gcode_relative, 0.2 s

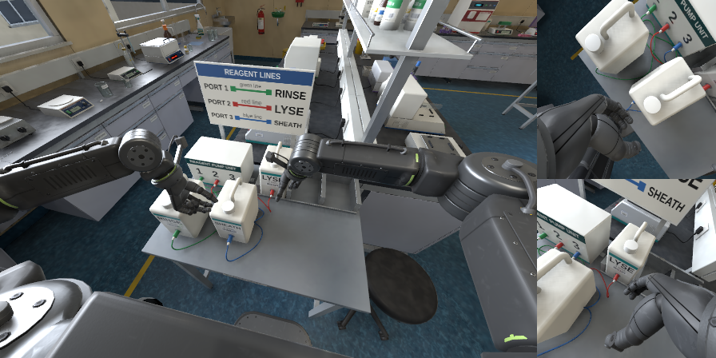R 477 49 232, -35 28 -89, 92 -5 -38, 66, tips 13 0 104, 20 79 105, 5 79 105, -9 34 56, -18 33 50. L 362 223 283, 5 -83 -56, 10 -55 83, 28, tips 13 -19 104, 20 -60 105, 5 -60 105, -8 -34 55, -18 -33 50. Base. Camera 131 17 687, 65 13 -75, 20 -98 0

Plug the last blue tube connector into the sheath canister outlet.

M2
